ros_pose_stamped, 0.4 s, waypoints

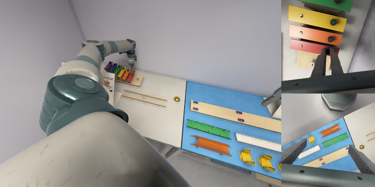R 511 -106 1267, 0 0 -100, 0 100 0, 128. L 542 725 849, 0 -1 -100, 59 81 -1, 13. Base. Head 51 52. Camera 102 60 1549, 38 47 -80, 78 -63 0
right_pose: {position: {x: 0.5114, y: -0.1064, z: 1.2675}, orientation: {x: 0.000, y: -1.000, z: 0.000, w: 0.001}}
right_gripper: {position: 0.1280}
left_pose: {position: {x: 0.5417, y: 0.7248, z: 0.8494}, orientation: {x: -0.310, y: -0.951, z: 0.003, w: 0.000}}
left_gripper: {position: 0.0125}
base: {forward: 0.0000, left: 0.0000, turn_left: 0.000}
head: {pan: 0.889, tilt: 0.916}

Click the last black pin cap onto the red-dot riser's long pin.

right_pose: {position: {x: 0.5110, y: -0.1068, z: 1.2679}, orientation: {x: 0.000, y: -1.000, z: 0.000, w: 0.001}}
left_pose: {position: {x: 0.5420, y: 0.7250, z: 0.8477}, orientation: {x: -0.310, y: -0.951, z: 0.002, w: 0.000}}
left_gripper: {position: 0.0275}
base: {forward: 0.0000, left: -0.0001, turn_left: 0.000}
